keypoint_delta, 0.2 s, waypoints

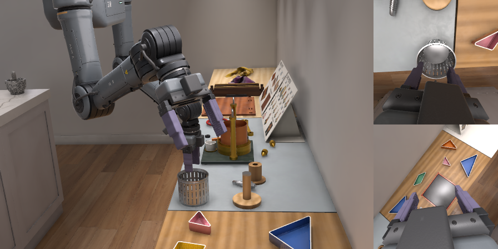R 13 282 807, 34 84 -42, -77 0 -63, 94. L -13 614 1438, 0 100 0, -37 0 -93, 62. Base. Camera 758, -2 30 95, 100 5 0

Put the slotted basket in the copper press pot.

R500500500 L500500500500500500501500499 B500500500
